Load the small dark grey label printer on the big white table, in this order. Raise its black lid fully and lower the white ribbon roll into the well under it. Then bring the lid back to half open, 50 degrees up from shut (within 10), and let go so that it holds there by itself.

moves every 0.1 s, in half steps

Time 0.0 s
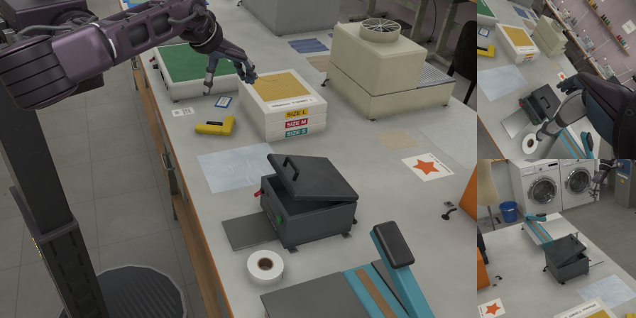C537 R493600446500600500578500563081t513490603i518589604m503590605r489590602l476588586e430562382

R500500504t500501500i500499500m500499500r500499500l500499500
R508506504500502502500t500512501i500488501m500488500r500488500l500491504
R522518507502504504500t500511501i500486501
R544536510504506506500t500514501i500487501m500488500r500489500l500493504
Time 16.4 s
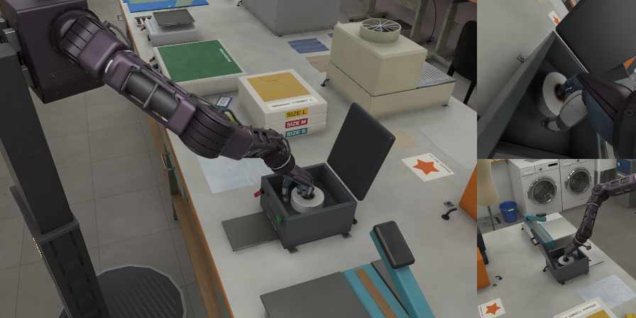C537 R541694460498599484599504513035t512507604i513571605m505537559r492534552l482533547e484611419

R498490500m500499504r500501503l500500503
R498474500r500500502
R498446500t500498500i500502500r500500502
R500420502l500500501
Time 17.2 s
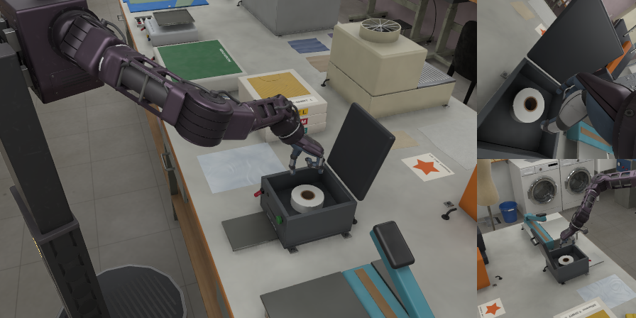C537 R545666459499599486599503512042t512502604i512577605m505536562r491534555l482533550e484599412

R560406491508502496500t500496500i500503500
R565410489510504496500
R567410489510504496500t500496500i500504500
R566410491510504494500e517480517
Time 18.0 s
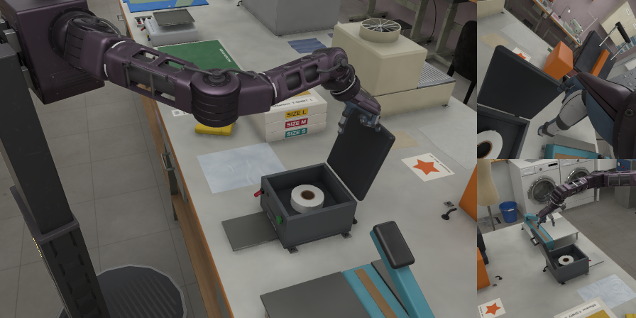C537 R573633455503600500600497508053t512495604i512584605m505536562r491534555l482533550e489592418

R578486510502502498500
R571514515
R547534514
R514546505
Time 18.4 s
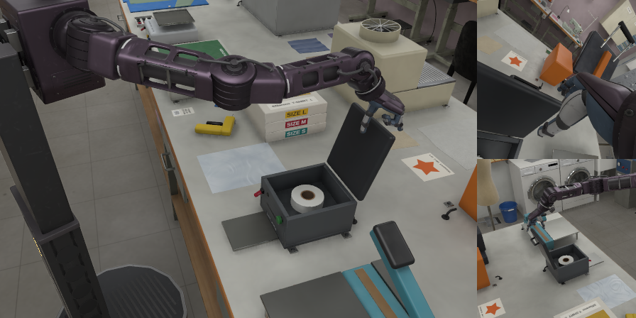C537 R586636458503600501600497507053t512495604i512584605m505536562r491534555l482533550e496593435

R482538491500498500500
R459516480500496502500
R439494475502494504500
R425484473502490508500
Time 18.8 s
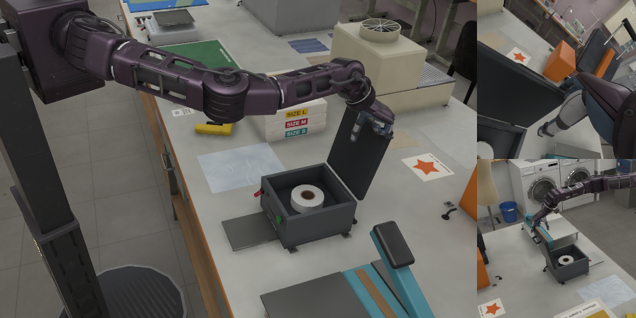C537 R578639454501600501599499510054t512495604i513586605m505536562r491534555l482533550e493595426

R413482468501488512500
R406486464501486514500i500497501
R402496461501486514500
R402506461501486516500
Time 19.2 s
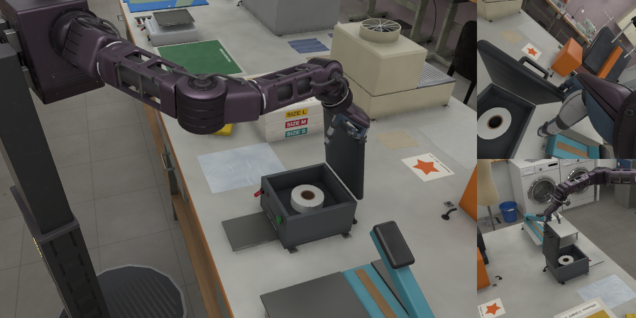C537 R560637447493600501598507519053t512495604i513585605m505536562r491534555l482533550e483590409

R408516464501486516500
R419522468501488514500
R433524475501490512500i500497500
R449522482502492510500
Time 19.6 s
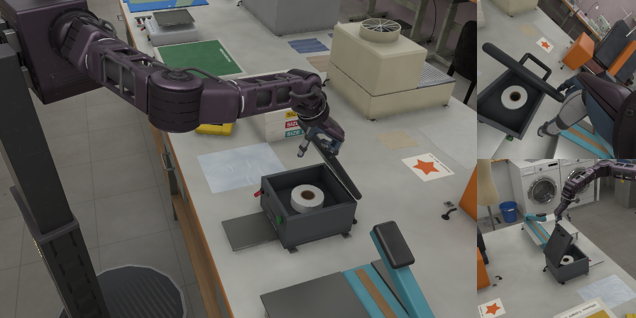C537 R544641441484599501595515527052t512495604i513583605m505536562r491534555l482533550e474583399

R464506488500494508500t501498500i500501500
R478478495
R486448497t500497500i500503500
R484424499i500502500
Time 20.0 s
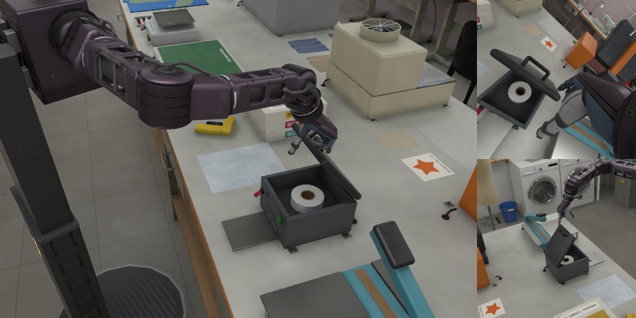C537 R540635439482598501594517529057t513492604i513585605m505536562r491534555l482533550e471579396

R482418497t500497499i500504499
R486434497
R492458500
R496482502
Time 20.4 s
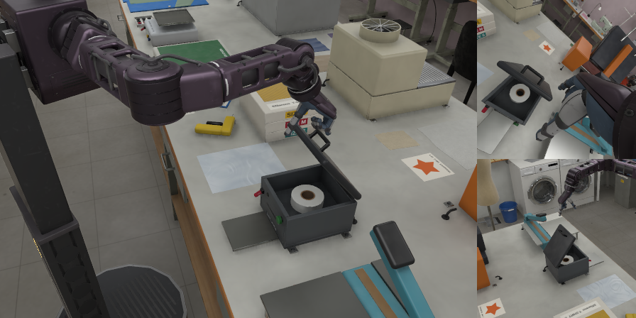C537 R538624438482598501594517529060t513490603i513588604m505536562r491534555l482533550e468576394

hold
hold
hold
hold
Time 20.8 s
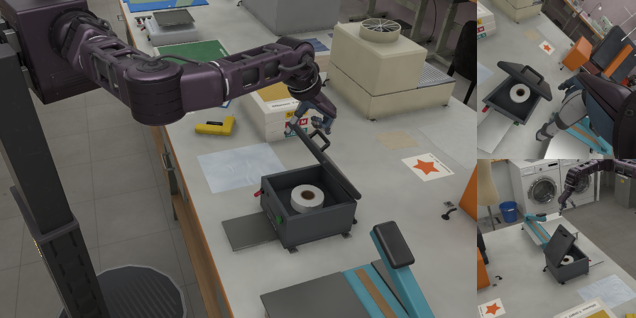C537 R538624438482598501594517529060t513489603i513588604m505536562r491534555l482533550e468576394

hold
hold
hold
hold
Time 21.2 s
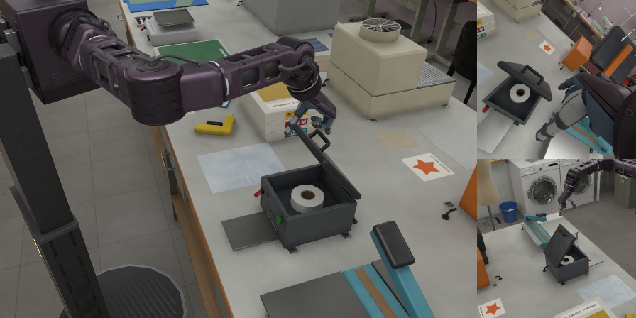C537 R538624438482598501594517529060t513489603i513588604m505536562r491534555l482533550e468576394

hold
hold
hold
hold
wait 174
done
